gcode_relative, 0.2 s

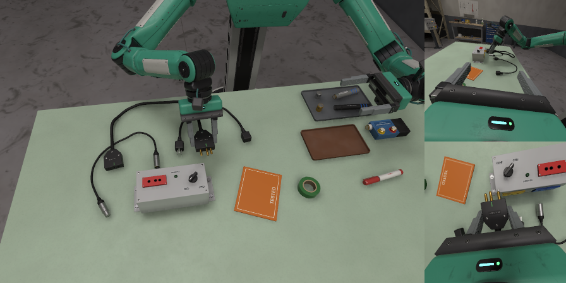R 681 -293 111, 43 4 -90, 9 -100 0, 53. L 645 125 215, 1 -99 -10, -100 0 -7, 110. Camera 1137 -333 735, -58 8 -81, 11 99 2

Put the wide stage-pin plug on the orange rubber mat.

T1 G91 G1 X19.7 Y37.9 Z-0.2 A0.1 B0.1 C1.6 S43.2
T2 G91 G1 X0.1 Y0.4 Z-0.1
